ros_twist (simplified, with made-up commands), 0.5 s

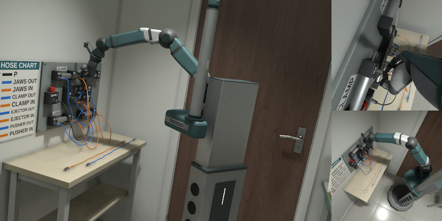R 584 483 379, 6 77 -64, 39 -61 -69, 0, tips 19 35 106, 19 56 107, 7 45 63. Base. Camera -1161 1143 602, 79 -58 -18, -56 -81 15

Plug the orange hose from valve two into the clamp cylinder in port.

twist: {linear: {x: 0.021, y: 0.014, z: 0.002}, angular: {x: 0.00, y: 0.00, z: 0.00}}
gripper: {position: 0.000}
thumb: {thumb_x: 0.000, thumb_y: 0.011, thumb_z: -0.006}
index: {index_x: 0.003, index_y: -0.009, index_z: -0.006}
middle: {middle_x: 0.000, middle_y: 0.000, middle_z: 0.000}
cmd_vel: {linear: {x: 0.000, y: 0.000}, angular: {z: 0.000}}
